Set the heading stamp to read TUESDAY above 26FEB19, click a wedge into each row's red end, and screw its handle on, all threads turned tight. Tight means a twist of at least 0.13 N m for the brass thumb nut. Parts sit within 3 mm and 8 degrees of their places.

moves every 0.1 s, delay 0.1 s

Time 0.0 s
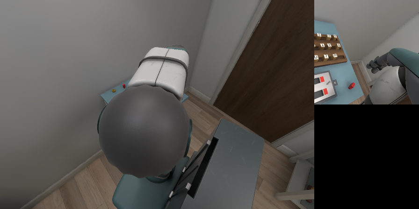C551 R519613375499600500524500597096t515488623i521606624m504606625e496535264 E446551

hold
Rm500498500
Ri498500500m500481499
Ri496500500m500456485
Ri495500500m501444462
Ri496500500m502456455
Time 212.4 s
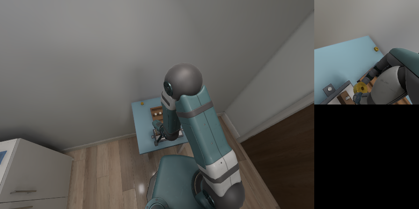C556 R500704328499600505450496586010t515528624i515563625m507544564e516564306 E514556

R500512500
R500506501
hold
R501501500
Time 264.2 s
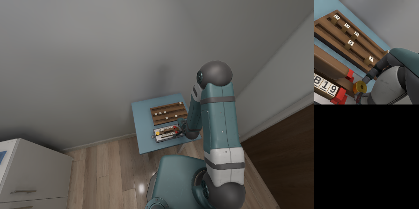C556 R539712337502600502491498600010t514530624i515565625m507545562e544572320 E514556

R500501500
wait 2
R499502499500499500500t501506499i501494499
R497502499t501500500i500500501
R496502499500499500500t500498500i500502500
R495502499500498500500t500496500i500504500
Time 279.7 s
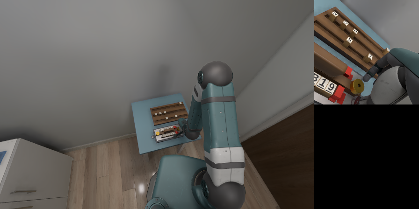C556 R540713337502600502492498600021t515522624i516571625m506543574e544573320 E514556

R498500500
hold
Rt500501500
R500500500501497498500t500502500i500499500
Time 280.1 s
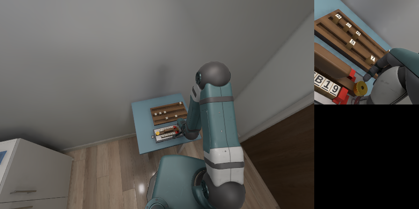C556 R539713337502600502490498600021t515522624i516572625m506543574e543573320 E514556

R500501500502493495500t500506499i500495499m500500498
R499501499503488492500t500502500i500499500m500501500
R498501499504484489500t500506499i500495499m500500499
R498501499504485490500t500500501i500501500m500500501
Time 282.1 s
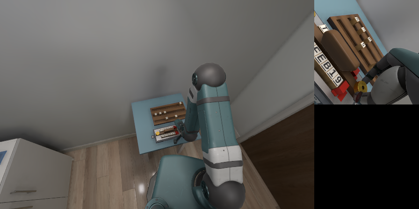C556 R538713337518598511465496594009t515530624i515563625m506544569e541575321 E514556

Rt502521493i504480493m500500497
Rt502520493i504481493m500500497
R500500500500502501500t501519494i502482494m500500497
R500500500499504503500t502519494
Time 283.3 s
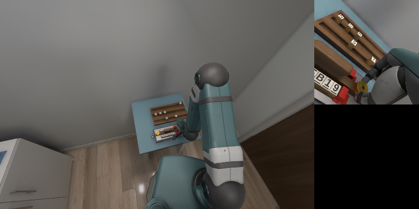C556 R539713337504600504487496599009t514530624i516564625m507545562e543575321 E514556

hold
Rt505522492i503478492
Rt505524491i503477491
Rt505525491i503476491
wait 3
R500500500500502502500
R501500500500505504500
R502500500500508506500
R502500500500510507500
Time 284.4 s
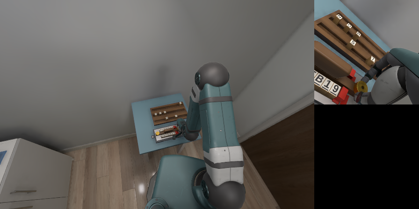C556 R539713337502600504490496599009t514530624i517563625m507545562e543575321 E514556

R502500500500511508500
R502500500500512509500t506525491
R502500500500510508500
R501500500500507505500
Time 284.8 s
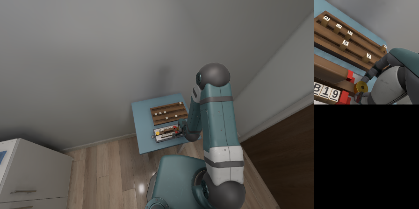C556 R539713337491599505507496600009t514530624i517563625m507545562e545576322 E514556

R501500500500504503500t508525491
hold
hold
hold
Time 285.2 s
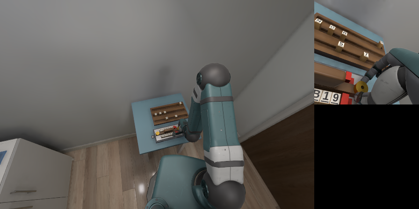C556 R539713337486599505514496599009t514530624i517563625m507545562e545576322 E514556

Ri502477491
Rt503512497i500489497
Rt499500500i501500500
Rt500498500i501502500
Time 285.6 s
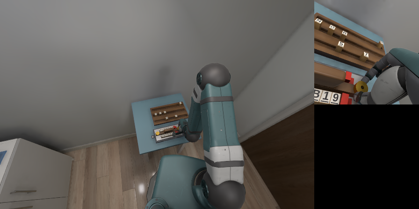C556 R539713337486599505514496599010t515530624i516563625m507545562e545576322 E514556

Rt500496500i501504500
Ri500504500
Rt500497500
Rm500499504
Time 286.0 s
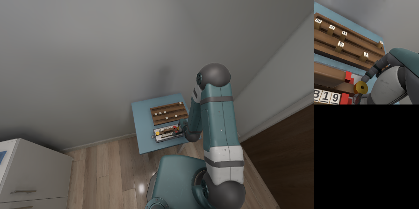C556 R539713337486599506514496599015t515526624i517567625m507545562e545576322 E514556

Ri499501500m500498507
Rt501499500m500499509
Ri499501500
Ri499501500m500501505
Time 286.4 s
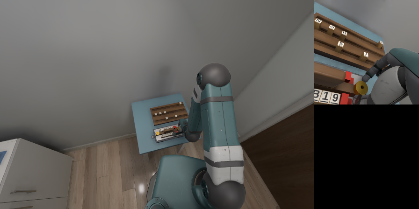C556 R539713337486599506514496599017t514524624i517569626m507543569e545576322 E514556

hold
R499500500501495496500i499500500
R498500500501488491500m500500501
R497500500502481486500
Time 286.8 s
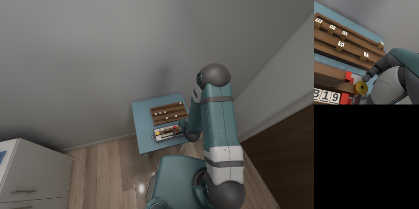C556 R539713337488599506511496599018t515524624i516570626m507544573e545576322 E514556

R496499500502475481500
R496500499502474480500
R497500499502477483500
R498500499502485489500
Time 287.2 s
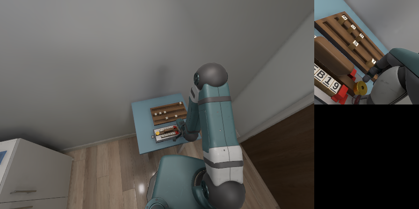C556 R539713337511599508477494597018t515524624i515570626m507543574e542575321 E514556

R499500499501493495500
hold
hold
Rt500501500i500498500
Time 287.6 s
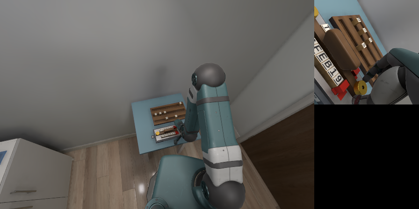C556 R538713337520597512463496593018t515524624i515570626m507543574e541576321 E514556

Rt500505500i500495500
Ri500494500
Ri500494500
Rt500504500i500499500
R500500500t500504499i501494498
Rt501514496i502484495m500500498
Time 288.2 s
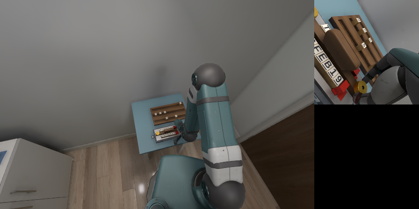C556 R538713337520597512463496593011t515528624i515566626m507544574e541576321 E514556

Rt502523492i504475491m500500497
Rt502524491i504475490
Rt503525491i505475490m500500497
Ri504475490m500500497
Rm500500497
Rt506525491m500500497
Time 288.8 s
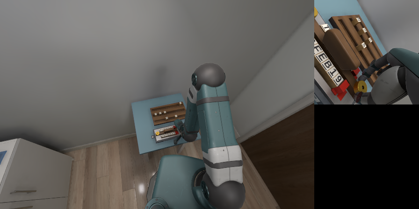C556 R538713337519597512463496593008t513530624i524562625m507544570e541576321 E514556

hold
Rt506524491i504477491m500500497
Rt506523492i504479492m500500497
Rt505522492i503480492m500500497
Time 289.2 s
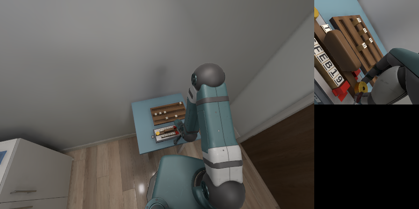C556 R538714337519597512463496593009t514529624i516563625m507544567e540576321 E514556

Rt506521493i503480493m500501498
Rm500501498
R501499500500502502500t505523492i503479492
R501499501499505504500
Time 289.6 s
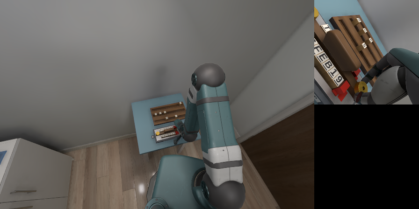C556 R538714337520597512463496593009t514529624i516563625m507545563e541576321 E514556

R502499501498509507500t505521493
R502499501497513510500t506521493i502480493
R503499501497514510500
R503499501498512508500
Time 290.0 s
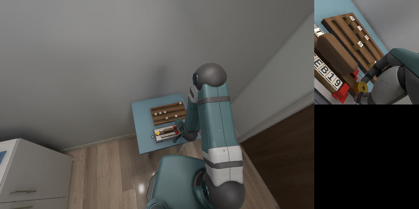C556 R538714337512599507475496597009t514530624i516563625m507545563e542575321 E514556

R502500500499508505500
Rt507520493i503481493
Rt508519494i503482494
hold
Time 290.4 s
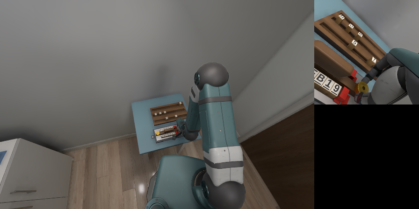C556 R538714337504600504487496599010t513530624i515563625m507545563e543575321 E514556

Rt508520493i503481493
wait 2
R502499500t508523492i503478492
Rt508525491i503477491
Rt508526491i503476491
Ri502476490
Rt508526490
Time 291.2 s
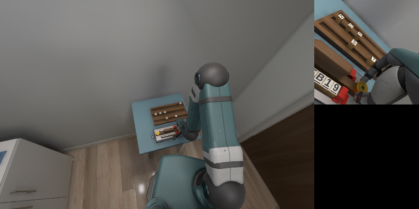C556 R539713337504600504487496599009t515530624i519563626m507545563e543575321 E514556

hold
R501500500500503502500t507524491
R502500500500506505500t508523491i502478491
R502500500500510507500t508522492i501479492
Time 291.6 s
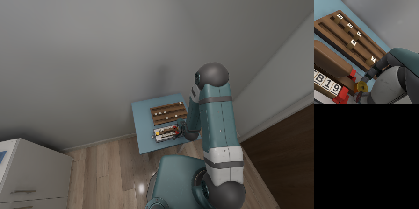C556 R539713337502600504490496599009t515530624i518563625m507545563e543575321 E514556

R503500500500513509500
R503500500500513509500
R503500500500511508500t509523492i503480493
R503500500500508506500
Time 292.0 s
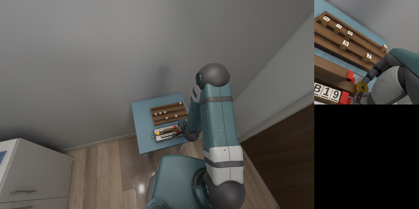C556 R539714337491599505507496600010t515529624i515563625m507545563e544576322 E514556

hold
hold
R503499500500501500500t502520493i503481493
hold
Rt500510497i501490497
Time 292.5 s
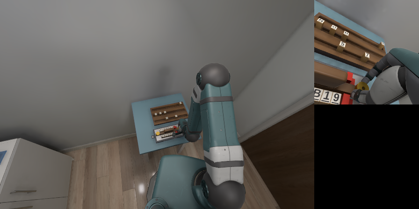C556 R539713337487599505512496599009t521530624i516563625m507545563e545576322 E514556

Rt500501500i499500500
Rt500498500i500502500
R502500499t500496500i500504500
Rt498492500i500508500m500500502
Rt496492500i500509500m500499507
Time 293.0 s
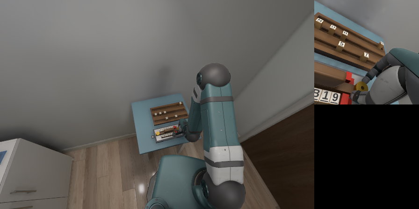C556 R539713337487599505512496599013t521528624i515566626m507545563e545576322 E514556

R500500500500498499500t495495500i500506500m500499509
R500499500500496497500i500502500m500499507
R500499500500492494500i500499500m499500505
R499500500500488491500t499500500m499500503
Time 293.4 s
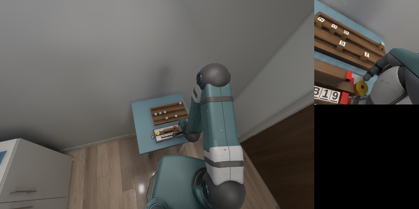C556 R539713337489599505510496599023t517521624i515574626m507543571e545576322 E514556

R499500500500487490500t499500500
R499500499500489492500
R501499497500494495500m500500501
R503499493
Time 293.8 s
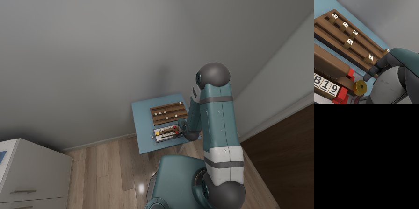C556 R539713337501600504492496600023t516521624i515573626m506543573e544575321 E514556

R505500492500501500500
R505500493500502500500
R505500493
R505500492500502500500
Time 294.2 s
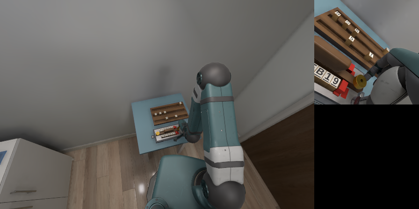C556 R541713334503600504492496600023t515521624i515575626m506543574e545575321 E514556

R505500492i500495499
R503501492
R500500494i501494499
hold
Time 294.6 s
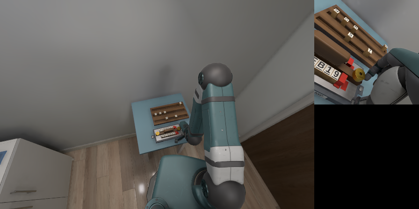C556 R543713331503600504493496600023t515521624i514575625m506543574e546576322 E514556

R499500499i501495499
R499500499
Ri501495500
Ri501495500
hold
R498500499
R496500499500499500500
